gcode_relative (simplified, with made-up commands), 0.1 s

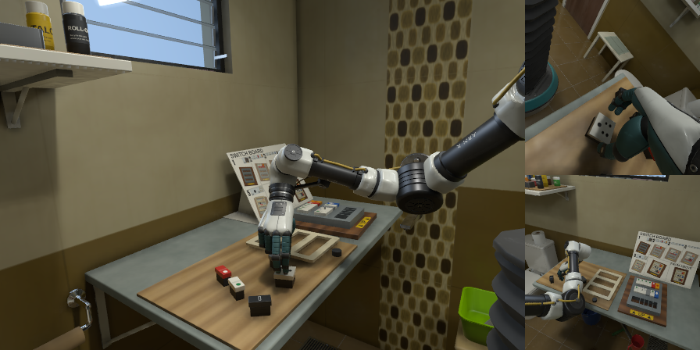R 435 -375 65, 0 1 -100, 22 98 1, 58, tips 15 10 125, 24 83 125, 7 84 125, -10 40 66, -21 39 59. Base. Camera 455 296 393, 3 -98 -18, -100 -3 -4

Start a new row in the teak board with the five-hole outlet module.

G91 G1 X0.1 Y-0.1 Z-4.8 A0.0 B0.0 C0.0 S58.1
